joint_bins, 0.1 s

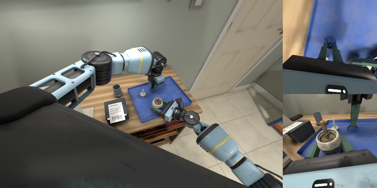R joints 55 20 -67 80 -69 21 -73, 496 87 48, 27 93 -25, 96 -27 0, 60. L joints 97 12 -100 48 -91 74 3, 618 141 49, 0 1 -100, -56 -83 -1, 18. Torso joints 471. Base. Head 23 52. Camera 140 29 584, 57 24 -78, 39 -92 0

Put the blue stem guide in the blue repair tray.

128 128 128 128 128 128 128 115 127 127 128 127 128 127 128 35 128 128 128 128 128 128
